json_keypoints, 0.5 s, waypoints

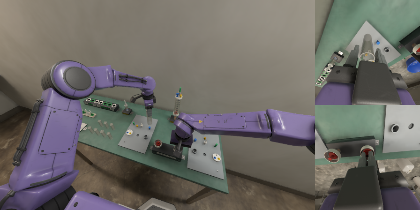R 400 -21 102, 0 0 -100, 4 -100 0, 9. L 584 199 136, 0 0 -100, -89 -46 0, 50. Base. Camera 130 21 643, 71 19 -68, 25 -97 0
{"right": {"points": [400.4, -21.2, 222.0, 399.6, -6.8, 102.0, 400.8, -35.5, 102.0]}, "left": {"points": [584.0, 198.7, 256.5, 553.3, 182.9, 136.4, 615.2, 215.0, 136.6]}, "base": [0.0, 0.0, 0.000]}

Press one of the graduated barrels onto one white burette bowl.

{"right": {"points": [402.0, -21.9, 228.2, 400.8, 0.0, 108.2, 402.6, -43.7, 108.2]}, "left": {"points": [584.2, 198.7, 261.0, 564.6, 188.7, 141.0, 604.3, 209.3, 141.1]}, "base": [-0.1, 0.0, 0.000]}
